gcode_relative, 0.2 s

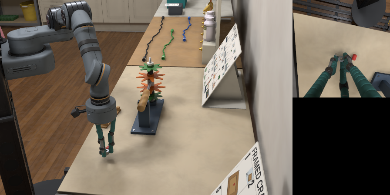R 249 -460 38, 0 0 -100, -40 92 0, 21. Base. Camera 43 -1511 792, 29 84 -46, 94 -35 -4

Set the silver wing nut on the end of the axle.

G91 G1 X18.6 Y20.2 Z24.2 A0.1 B-0.1 C2.7 S13.3
